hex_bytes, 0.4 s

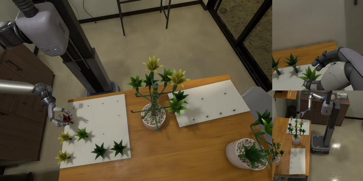R -397 640 195, 84 50 -20, -23 0 -97, 29, tips 13 19 104, 20 60 105, 5 60 105, -9 34 55. Base. Camera 807, -8 88 47, 100 9 0

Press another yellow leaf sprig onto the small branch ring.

800800800800800800A3C80080080080080080080080080080080080092151B7FC
